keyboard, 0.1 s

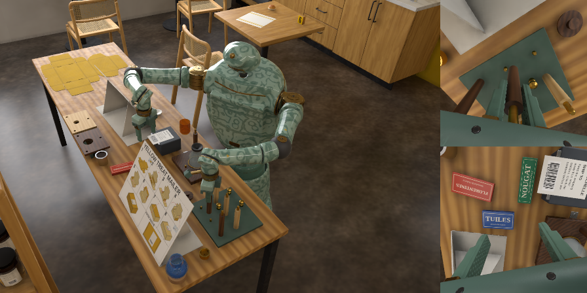R -292 1095 1352, 0 100 0, 61 0 79, 74. L 2 1151 1032, 1 100 0, 19 0 98, 21. Base. Camera 1292, 3 65 76, 100 -4 0

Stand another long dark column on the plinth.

L> a8 r6 w21 q1 x6
